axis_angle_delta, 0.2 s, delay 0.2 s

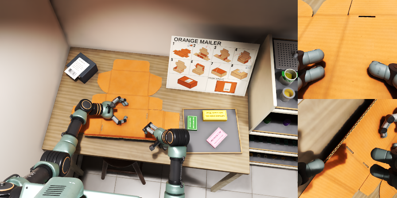R 443 -156 117, 23 45 -86, 56 66 50, 56, tips 0 -37 135, 12 36 136, -12 36 136. L 598 -5 14, 26 -79 -55, -96 -20 -17, 53, tips 0 34 131, 12 -36 136, -12 -36 136. Base. Camera 41 -193 1398, 42 5 -91, 12 -99 0

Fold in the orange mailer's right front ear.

right position: 0.7 0.3 -5.0; rotation: 0.58 -0.75 0.33 3.2; gripper: 5.3; thumb: 0.0 0.3 -0.1; index: 0.0 -0.2 -0.1; middle: 0.0 -0.1 -0.1
left position: -0.9 0.5 -2.3; rotation: 0.56 0.81 -0.17 1.7; gripper: 7.1; thumb: 0.0 1.2 0.4; index: 0.0 0.0 0.1; middle: 0.0 -0.9 0.4
